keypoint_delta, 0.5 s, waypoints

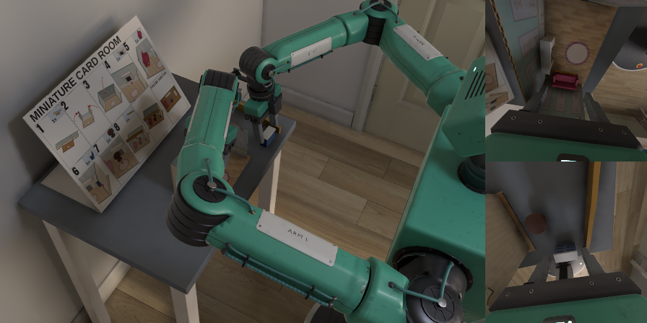R 83 1061 969, 15 98 -10, 53 0 85, 62. L -72 1013 803, -17 93 -33, 89 0 -45, 74. Base. Camera 1103, 1 78 63, 100 -2 0

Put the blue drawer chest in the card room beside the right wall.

R500503499511500519487500482 L499448499501500502500499500 B500500500
